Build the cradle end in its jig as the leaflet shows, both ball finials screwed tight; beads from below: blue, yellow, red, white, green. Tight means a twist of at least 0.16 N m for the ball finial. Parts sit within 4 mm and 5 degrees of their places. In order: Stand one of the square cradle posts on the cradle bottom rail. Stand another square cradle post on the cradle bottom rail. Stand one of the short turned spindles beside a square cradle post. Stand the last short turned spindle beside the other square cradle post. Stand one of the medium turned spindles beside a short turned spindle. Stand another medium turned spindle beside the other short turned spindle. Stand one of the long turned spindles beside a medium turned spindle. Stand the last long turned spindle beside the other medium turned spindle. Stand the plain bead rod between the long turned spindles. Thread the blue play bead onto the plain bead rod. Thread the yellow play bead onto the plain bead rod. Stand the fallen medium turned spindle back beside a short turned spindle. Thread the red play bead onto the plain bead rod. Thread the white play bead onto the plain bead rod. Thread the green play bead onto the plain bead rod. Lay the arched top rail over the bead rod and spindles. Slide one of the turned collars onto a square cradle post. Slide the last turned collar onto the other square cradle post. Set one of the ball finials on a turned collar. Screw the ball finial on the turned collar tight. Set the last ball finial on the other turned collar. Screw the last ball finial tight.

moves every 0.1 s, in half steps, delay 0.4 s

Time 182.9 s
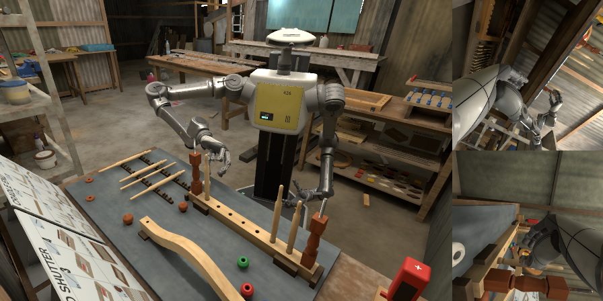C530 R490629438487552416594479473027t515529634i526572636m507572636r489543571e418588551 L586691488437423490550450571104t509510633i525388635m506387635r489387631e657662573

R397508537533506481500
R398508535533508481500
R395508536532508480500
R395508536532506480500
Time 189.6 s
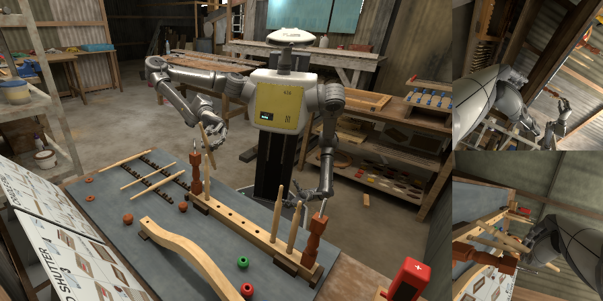C530 R493602435468529410593491465013t516535634i526564636m507565636r489546561e422564538 L586691488437423490550450571104t509510633i525388635m506387635r489387631e657662573

R510538457485506512500t498516495
R500528458490504508500t498516495
R490516459t498516495
R486508465499500502500t498516495
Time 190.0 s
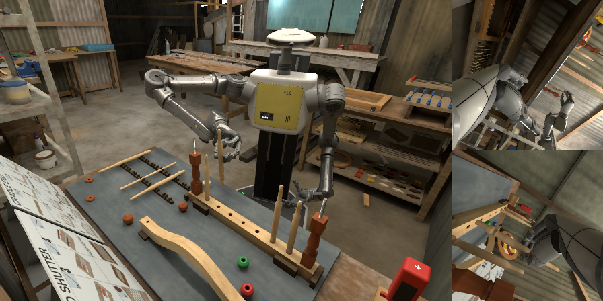C530 R502609424462508408592498461013t516535634i526564636m507565636r489546561e428576518 L586691488437423490550450571104t509510633i525388635m506387635r489387631e657662573

R490502478t498516495
R496500488t498516495
Rt498516495
Rt498516495
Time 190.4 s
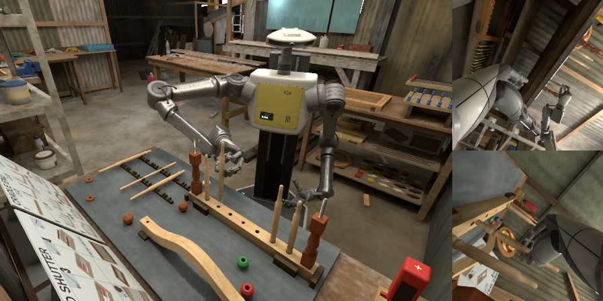C530 R501615414459500409591500459013t516535634i526564636m507565636r489546561e430582513 L586691488437423490550450571104t509510633i525388635m506387635r489387631e657662573

Rt498516495
Rt498516495
Rt498516495
Rt498516495
